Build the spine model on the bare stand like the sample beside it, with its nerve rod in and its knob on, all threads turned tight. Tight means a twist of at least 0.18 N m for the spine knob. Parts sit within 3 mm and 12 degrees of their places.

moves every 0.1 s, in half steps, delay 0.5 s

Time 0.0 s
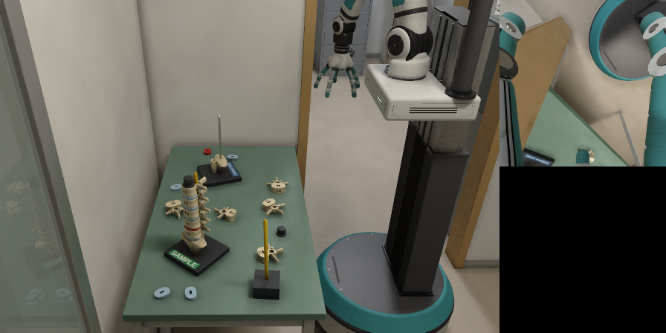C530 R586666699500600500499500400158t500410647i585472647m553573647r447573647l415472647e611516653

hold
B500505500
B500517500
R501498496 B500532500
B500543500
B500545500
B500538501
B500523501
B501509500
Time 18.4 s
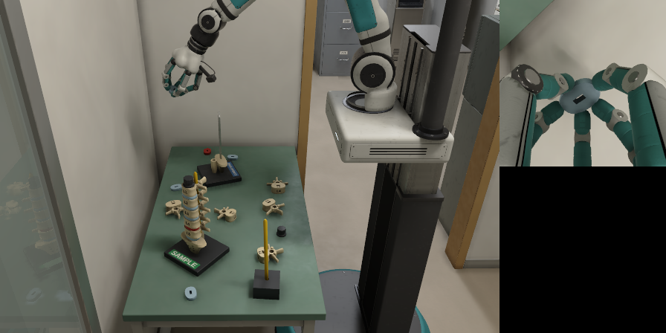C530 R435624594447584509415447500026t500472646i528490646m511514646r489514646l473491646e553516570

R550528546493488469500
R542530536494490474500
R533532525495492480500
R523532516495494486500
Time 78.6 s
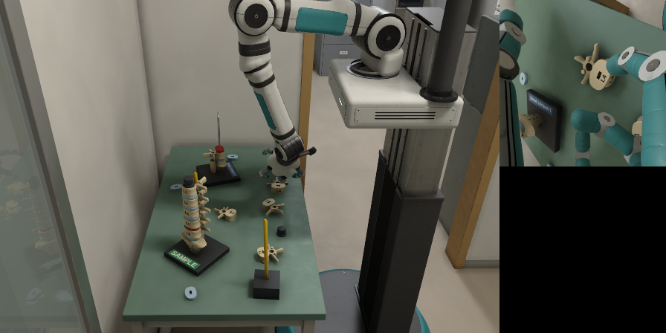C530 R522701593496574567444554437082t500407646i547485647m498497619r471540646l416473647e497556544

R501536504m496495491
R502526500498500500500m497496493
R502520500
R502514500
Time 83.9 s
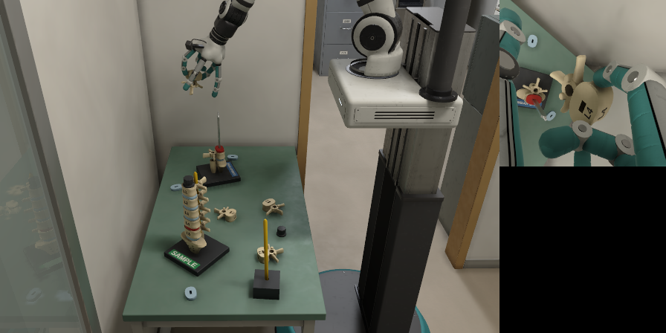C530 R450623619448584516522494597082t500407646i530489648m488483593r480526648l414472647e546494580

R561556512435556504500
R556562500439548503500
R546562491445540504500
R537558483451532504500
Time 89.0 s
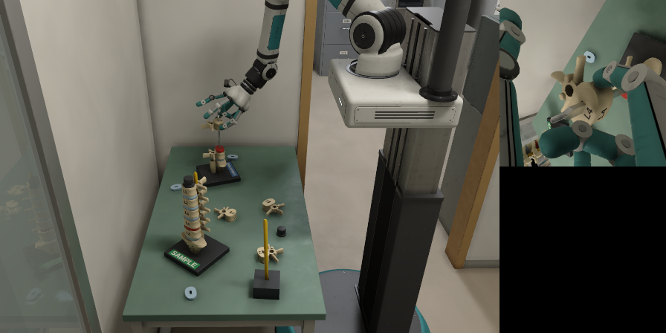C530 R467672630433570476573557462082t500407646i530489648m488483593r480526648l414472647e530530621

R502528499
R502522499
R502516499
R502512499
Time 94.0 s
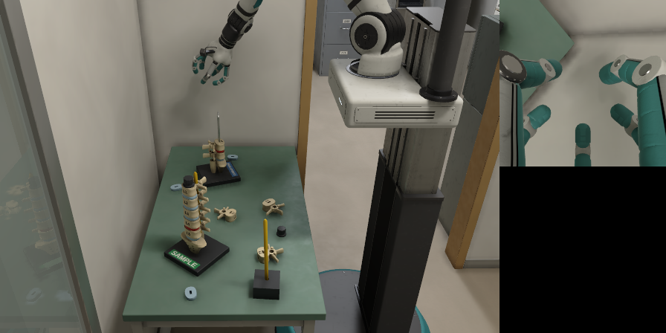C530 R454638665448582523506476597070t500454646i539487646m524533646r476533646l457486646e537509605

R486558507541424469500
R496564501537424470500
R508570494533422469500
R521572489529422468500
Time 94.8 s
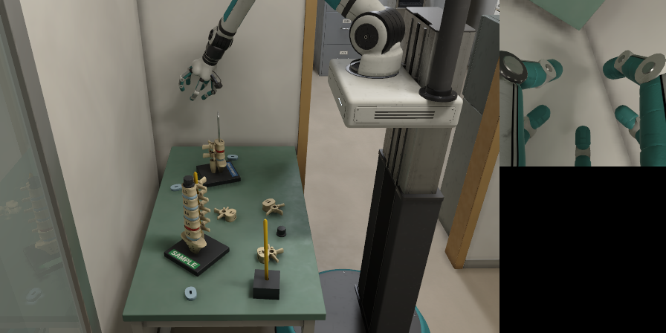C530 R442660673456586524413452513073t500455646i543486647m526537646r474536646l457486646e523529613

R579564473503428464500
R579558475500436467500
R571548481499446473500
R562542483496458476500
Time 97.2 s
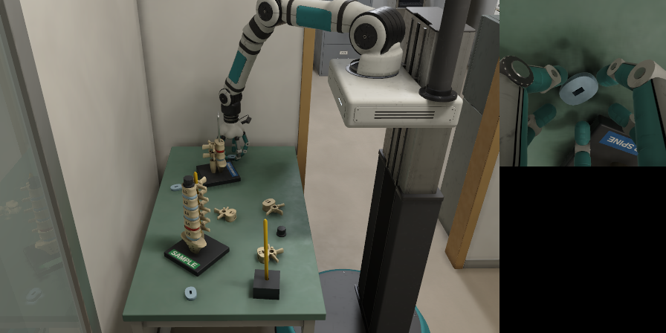C530 R477722660500600500486500401055t500463646i532490646m521529646r479528646l465489646e516571624

R502500499t500501500i499500500m500500501r500500501l501500500
R502498499t500505500i496501500m498497500r502497500l504501500
hold
Rt500505500i496501500m497496500r503496500l504501500
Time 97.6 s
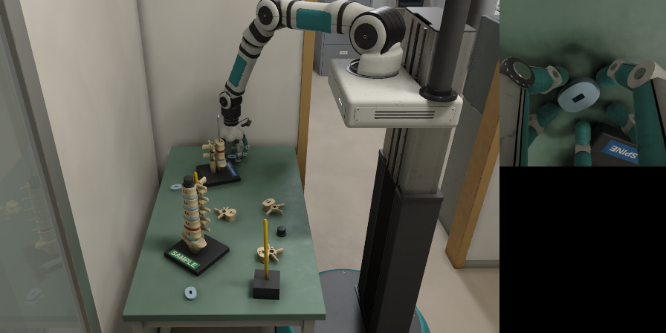C530 R477724660500600500486500401056t500464646i533490646m521529646r479529646l466489646e516575624

Rt500505500i496501500m498497500r502497500l504501500
Rt500505500i496501500m498497500r502497500l504501500
Rt500505500i496501500m498496500r503496500l504501500
Rt500499500i501499500m498497500l499500500
Rt500499500i501499500m497497500r502497500
Rm497497500r503496500l499499500
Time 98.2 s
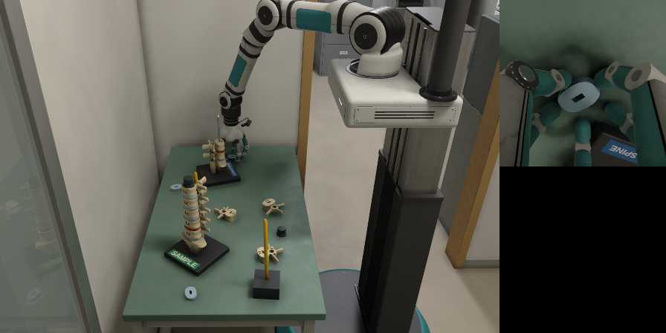C530 R477724660500600500486500401049t500468646i530490646m519526646r481527646l469490646e516575624

Rm497497500
Rm498496500r503496500
Rm498496500r503496500
Rm498496500r503496500
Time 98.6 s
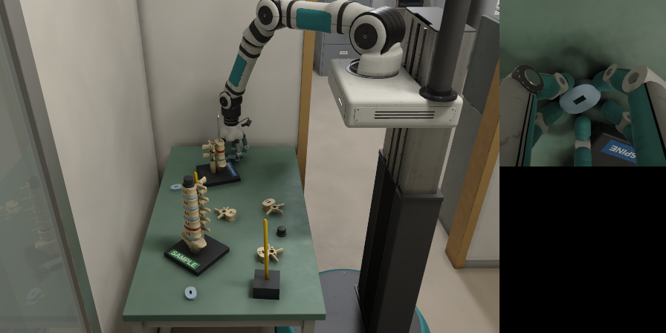C530 R477724660500600500486500401041t500472647i528492647m517523646r483523646l471491647e516574624

Rm497496500r503496500
Rm497496500r503496500
Rm497496500r500499500
Rt500503499i498501499m499499499r501498499l503501499
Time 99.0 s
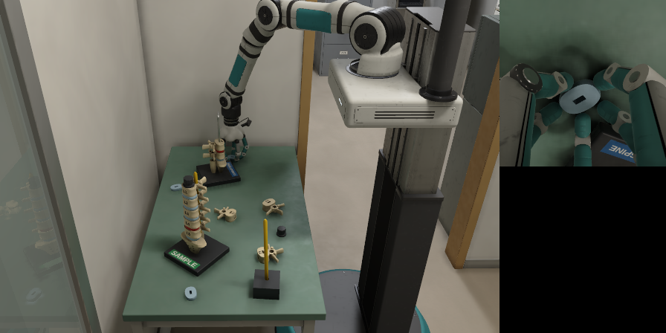C530 R477724660500600500486500401036t500471647i529491647m514520646r486520646l470491647e516574624

R502500499t500507497i493502497m497496496r504495496l507502497
Rt500510496i489504495m494492494r507491494l512504495
Rt500510496i488503496m493491494r507490494
Ri489503496m494491495l511503496
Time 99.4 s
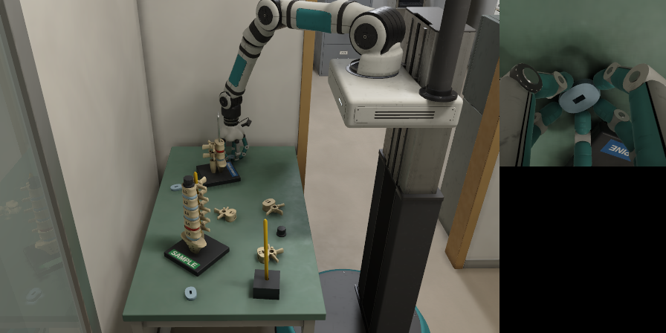C530 R477724660500600500486500401029t500471647i529490647m512515647r489515647l470490647e516574624

Rr505491495
hold
hold
R502482499
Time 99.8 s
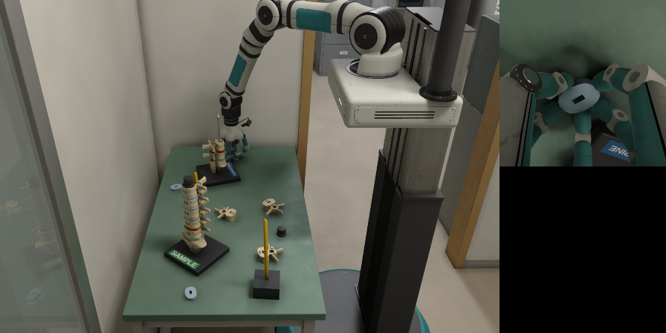C530 R478724660500600500486500401026t500472646i528491646m510514646r490514646l472491646e516574624

R500462500
R495446503503504503500
R491438504506508508500
R481428510511516515500
R469422515515524520500
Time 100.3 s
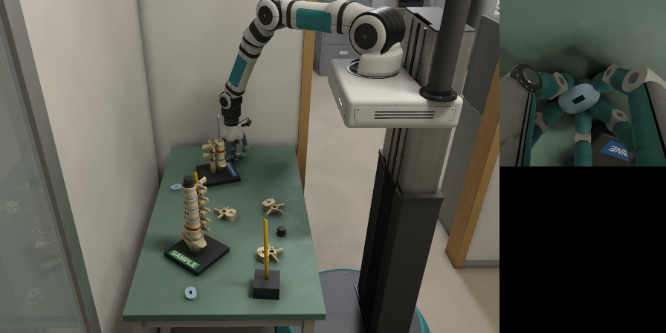C530 R478724660500600500486500401026t500472646i527492646m510514646r490514646l472491646e516574624

R461410515518528527500
R455398513517530531500i489501496m496491495
R454388511515528531500
R455384507511524530500
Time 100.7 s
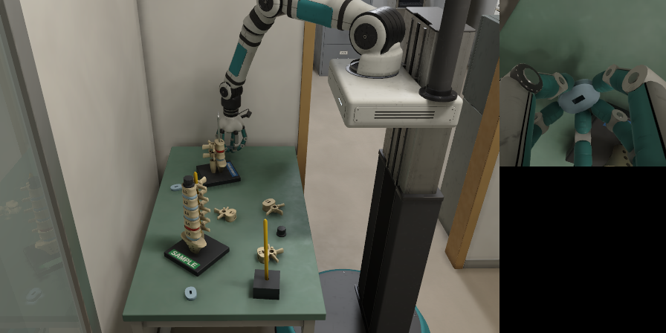C530 R476712661496600504481503402026t500472646i527492646m510514646r490514646l472491646e517564623

R461380500506524526500
R467378493501522521500
R471378482496522515500
R480378472491524512500
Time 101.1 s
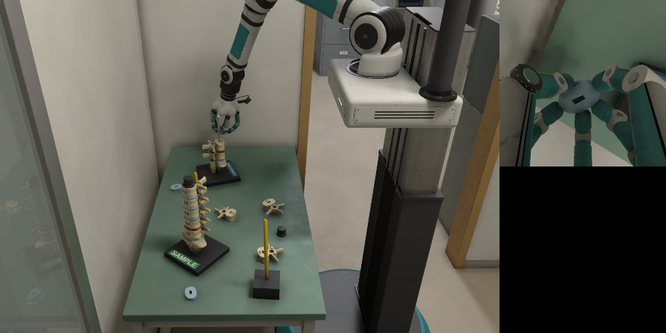C530 R466692665478596519459509409026t500472646i527491646m510514646r490514646l472491646e518546620

R492382459484528504500
R500388444478530498500
R512402429471534491500
R524422415467536483500i489503495r504491495l511502496
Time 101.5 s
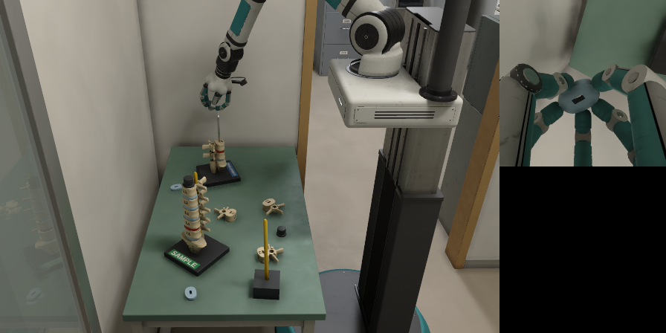C530 R457666665465590528443503418026t500472646i527491646m510514646r490514646l472491646e523528612

R530454415469534477500
R529482421473530477500
R525502434477526476500
R524514446481522477500
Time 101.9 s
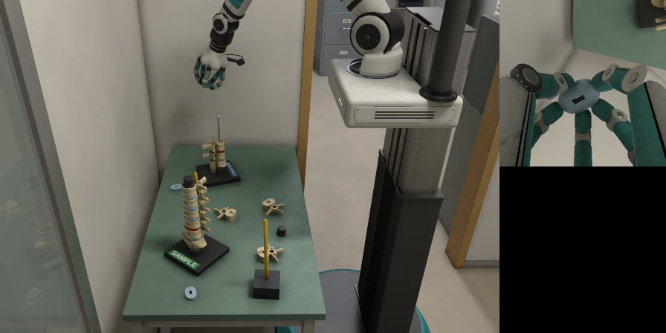C530 R456641655469592523426492433026t500472646i527491646m510514646r490514646l472491646e531511601

R520528462486516482500
R515532475491510487500
R510522486
hold
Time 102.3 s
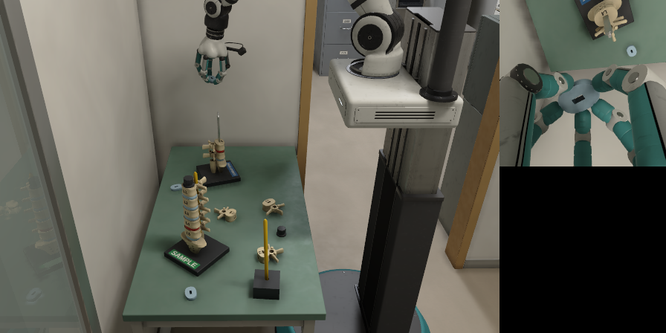C530 R461633639485598510412492453026t500472646i527491646m510514646r490514646l472491646e536504592

R502500499500500500500
hold
hold
R502512500i490501496m497492496r503492496
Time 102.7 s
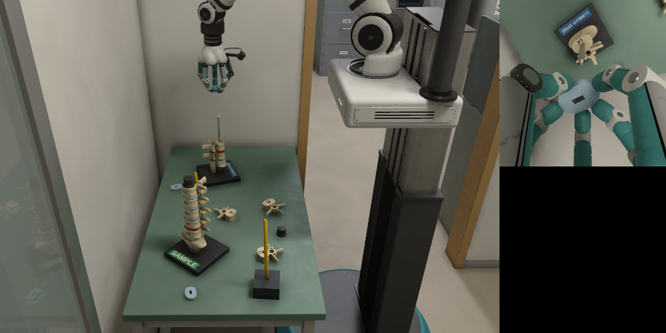C530 R465638629500600501406500466026t500472646i527491646m510514646r490514646l472491646e531506592

R502526500500498502500t500508496m498493496r503493496l510502496
R502536500i491501497m498493497r502493497
R502538500t500508497m498494497l509502497
R502538500500498500500r502494497
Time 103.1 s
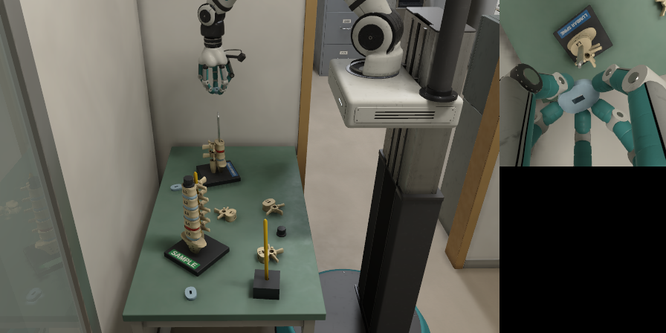C530 R466639629500600501406501466026t500472646i527491646m510514646r490514646l472491646e531507592

R502536500
R504532499
R502526499m498494498
R502522499
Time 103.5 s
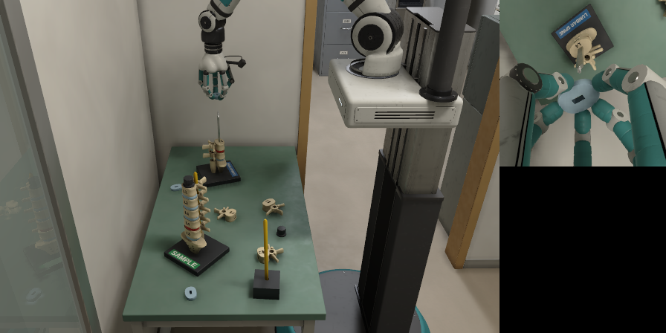C530 R465645629500600500406500465026t500472646i527491646m511514646r490514646l472491646e529509593

R502518499
R502514499
R502510500
R502506500
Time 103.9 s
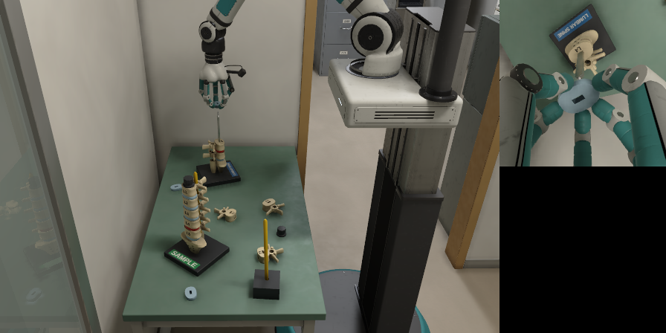C530 R465653629500600500407500464026t500472646i527491646m511514646r490514646l472491646e525514596

R502506500
R502506499
R502506499
R502504499
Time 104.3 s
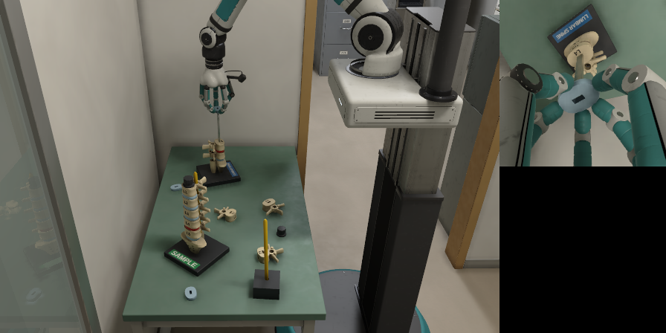C530 R465657629500600500407500464026t500472646i527491646m511514646r490514646l472491646e523516597

hold
hold
R502498500
R502500500
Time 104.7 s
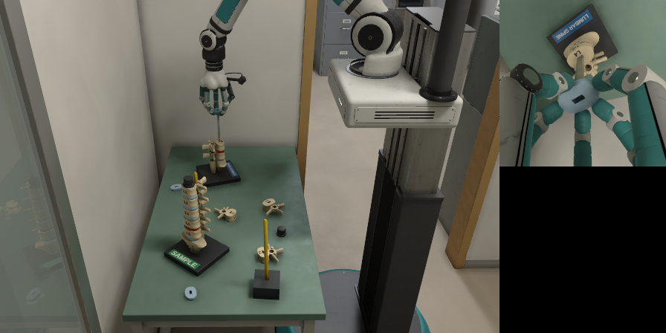C530 R465659629500600500407500464026t500472646i527491646m511514646r490514646l472491646e522517597

R502506500
R502514500
R502520500
R502522499i491501497r501495498l508501497
R502522499
R502518499
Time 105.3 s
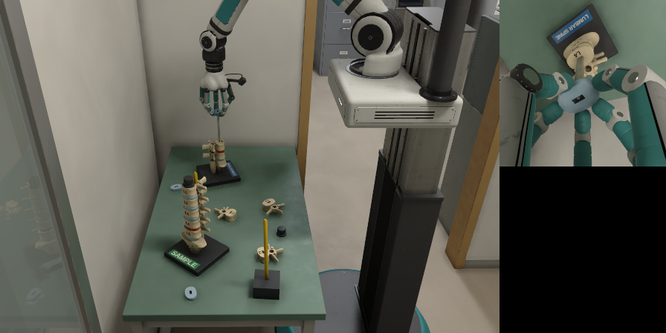C530 R465660629500600500407500464026t500472646i527491646m511514646r490514646l472491646e522518597

R502508500
hold
hold
R502498499
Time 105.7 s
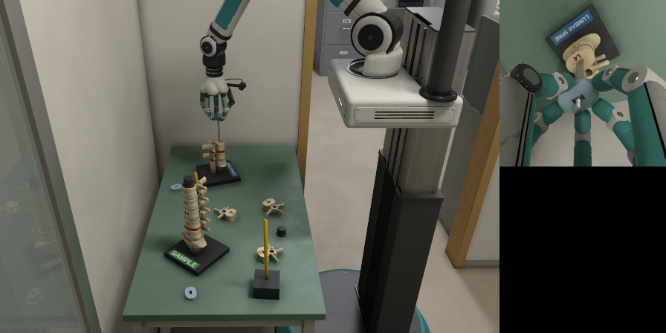C530 R466665629500600500407500464026t500472646i527491646m511514646r490514646l472491646e520520598

Rt500498499i498501500m501502500r500499500l501501500
Ri499500500r500499500l501500500
Rt500497499r500499500
Rt500497500m501501500
Rt500496500r501499499
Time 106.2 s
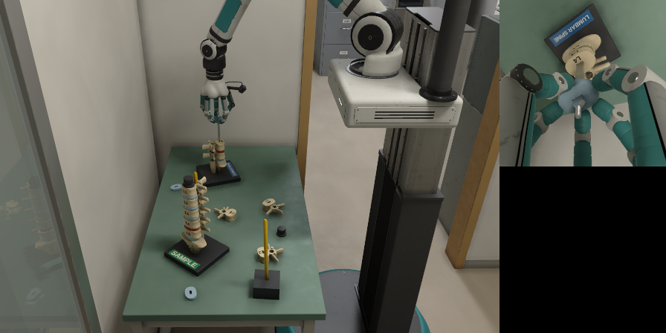C530 R466667629500600500407500464026t500472646i527491646m511514646r490514646l472491646e519522599

Rt500495501
Rt500495501l501501500
hold
hold
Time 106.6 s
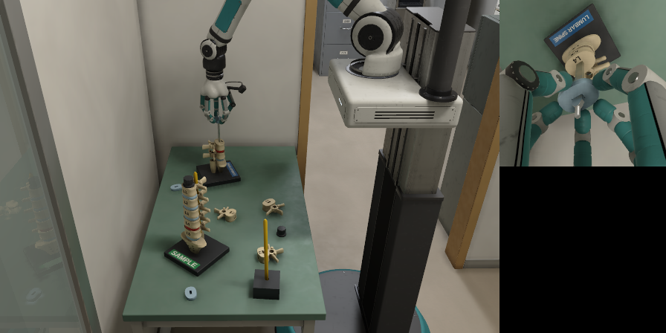C530 R466667629500600500407500464030t500469646i528491647m512516646r489515647l471490647e519522599

hold
R504504499496500509500
R504510499494500517500
R506512501493500521500t500496500m500499500r500499500
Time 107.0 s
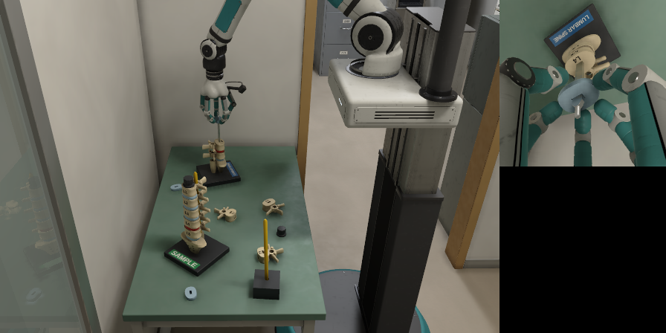C530 R466667629500600500407500464034t500463647i528491647m512516647r490515646l471490647e519522599

R506512501493500521500
R506512501493500519500t500496500r500498500
R506510501494500517500t500495500r500498499
R504510501496500515500t500495500i499500500r500497499l501500500
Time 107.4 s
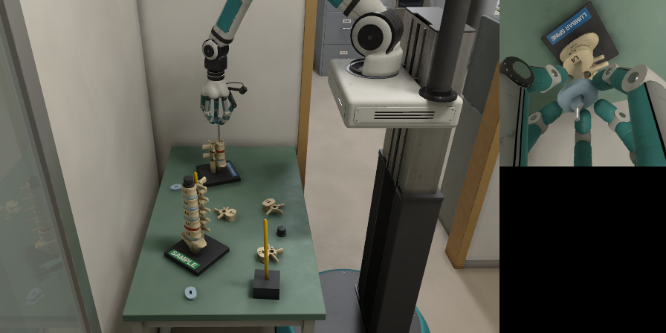C530 R465667629497600499407497464035t500462647i528491647m512516647r490515646l470490647e519522600

R506508501496500515500t500495500
R504508499494500515500t500495500
R504508499495500513500
R506508500497500514500t500495500r501501500
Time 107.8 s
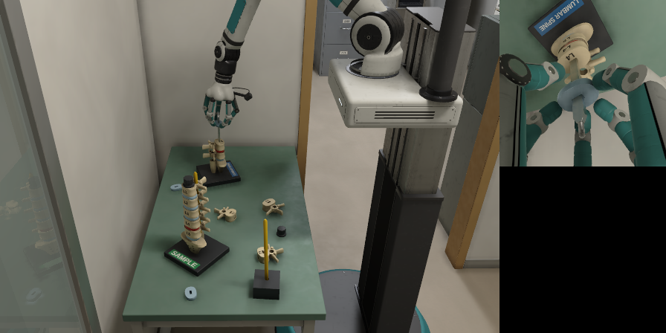C530 R466670629481598493409480465037t500458647i528491647m512516647r489515647l470490647e522522603

R504508501496500515500t500496500
R504508501494500517500
R506510500494500517500
R506514500493500521500
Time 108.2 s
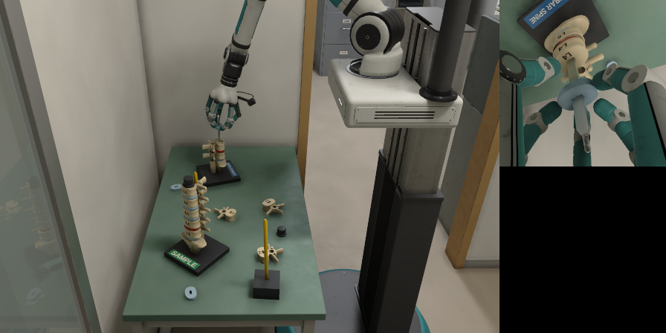C530 R466673629471595490411469466041t500452647i528491647m512516646r489513646l470490647e523523607

R506518501492500525500l501500500
R506520501494498523500
R504520501495500519500
R504524501
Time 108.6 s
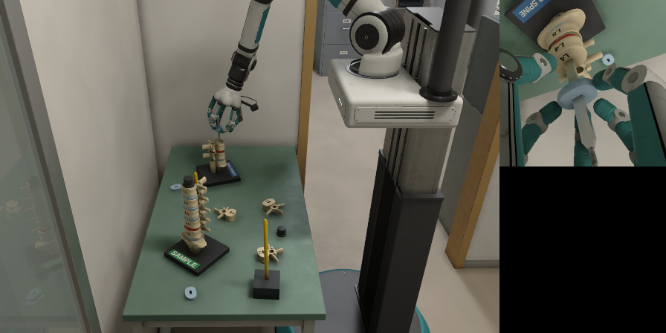C530 R467675629460591486415458468044t500448647i528491647m512516646r490514646l470490647e524525610

R502528499499500504500
R500526498
R502522499
R504516501
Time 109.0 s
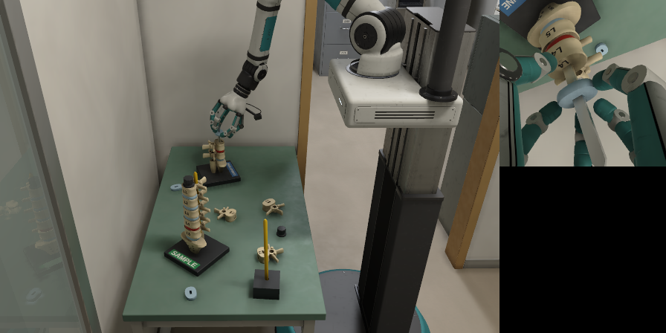C530 R467679629446582482424443470044t500448647i528491647m512515646r490514646l470490648e525530617

R502510500
hold
Ri499500500
hold
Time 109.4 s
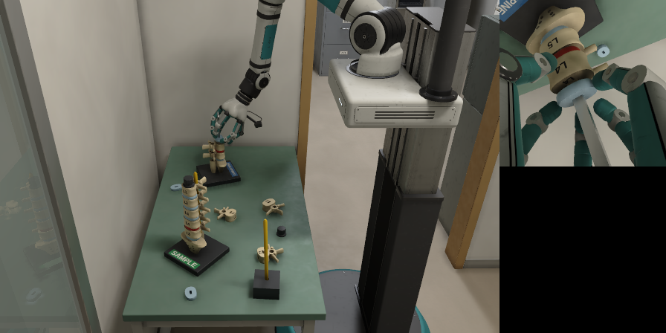C530 R467685629443580481425440471044t500448647i528491647m512515646r490514646l470490648e524537620

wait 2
R502496499i500499500l500499500
Rt500499500i501500500m500501500l499500500
Ri501500500m501501500r499501500
Rt500498500i502500500m501502500r499502500l498500500
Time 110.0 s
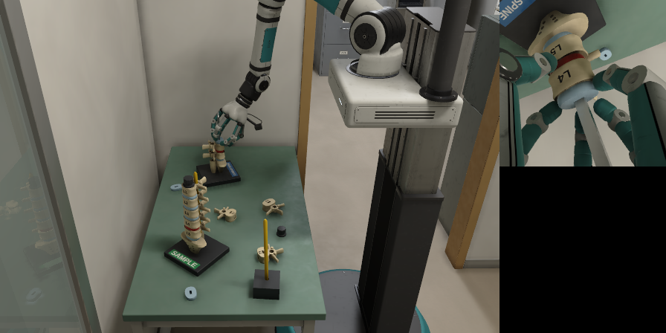C530 R467687630443580481425440471044t500448647i528491647m512515646r490514646l470490648e524539621

Rt500497500i503499500m502503500r498503500l497499500
Rt500494500i509497500m506508500r494508500l492497499
Rt500492500i515495500m509513500r490513500l487496499
Rt500490500i517494500m512517500r487517500l484495499
Rt500490500i516494500m513519501r486519501l485495500
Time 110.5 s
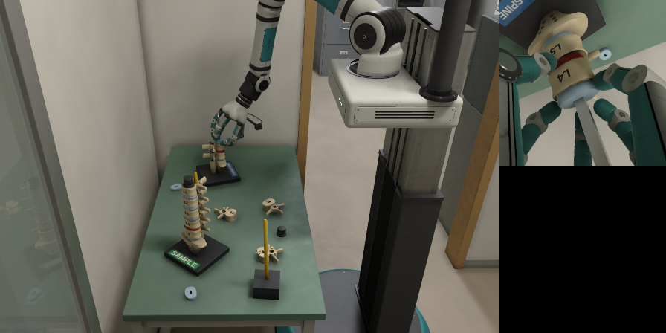C530 R467687630443580481425440471045t500447647i529491647m512516646r490515646l469490648e524539621

Rm512517500r488516500
R502496499t500498500r491513500l495498500
R510486502t500501500
R519472505t500502500r497504500
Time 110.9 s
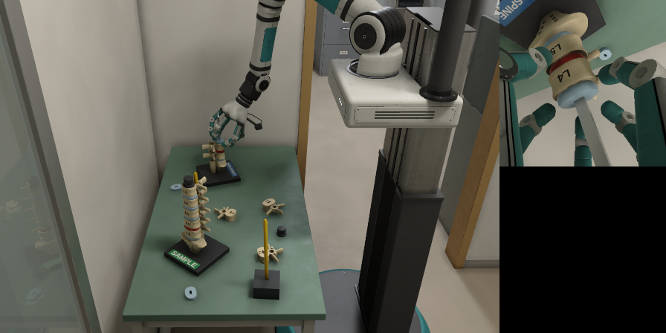C530 R467687630443580481425440471064t500440647i539488647m519525646r483523646l460487647e524539621

R525456508502498500500t500503500
R521444507504496501500t500503500
R503430505510488502500t500503500
R485416500516482502500t500503500
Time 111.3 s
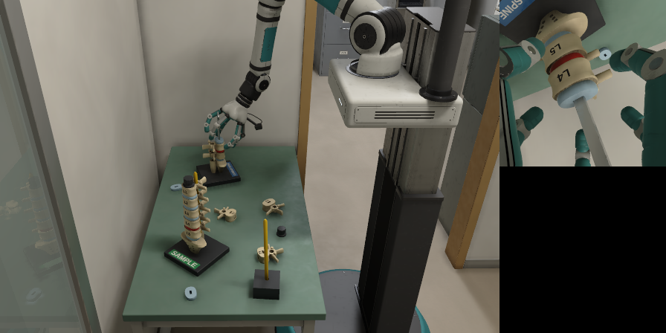C530 R467687630443580481425440471097t500432647i551483647m531542647r471540647l449483647e524539621

R474402495522476504500t500503500
R470392490525474506500t500503500
R471384486527472507500t500503500
R471380482529472507500t500503500
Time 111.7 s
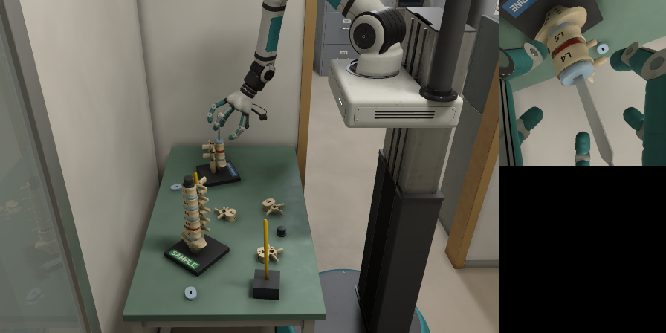C530 R471676631443580481426441467100t500436647i552483647m532544647r468544647l448483647e528531620

R474380481531472508500t500503500
R477382476531472508500t500503500
R482382473531472506500t500503500
R487380470533472508500t500503500
